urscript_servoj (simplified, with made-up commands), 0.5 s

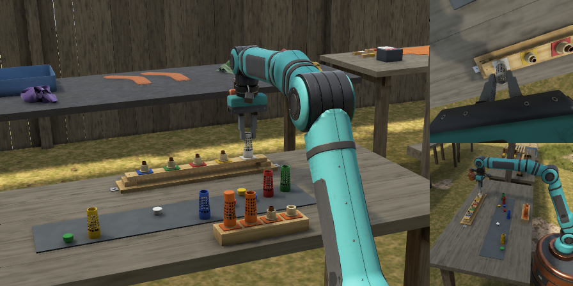R joints 1 25 70 0 85 -1, 903 -11 113, 0 0 -100, 0 100 0, 23. Camera -786 497 634, 93 -22 -30, -24 -97 -3
servoj([0.0128, 0.4295, 1.2236, -0.0012, 1.4861, -0.0146])
rq_move(201)

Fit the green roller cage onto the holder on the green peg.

servoj([0.0129, 0.4259, 1.2297, -0.0011, 1.4758, -0.0147])
rq_move(168)
